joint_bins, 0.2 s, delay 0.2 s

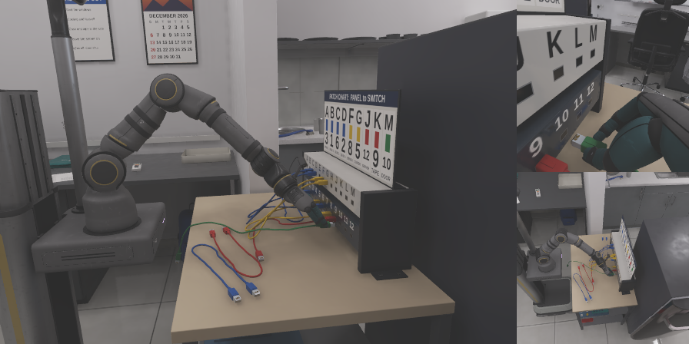R joints -13 37 -24 99 110 -24 -17, 607 -156 69, 63 -1 -78, -1 -100 0, 3, tips 14 28 104, 13 50 105, 6 38 53. Torso joints 483. Base. Camera 352 -933 394, 12 97 -23, 99 -13 -3

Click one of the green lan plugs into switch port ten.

126 132 126 125 122 128 129 0 128 128 128 128 128 128 128 128 128 128 128 128 128
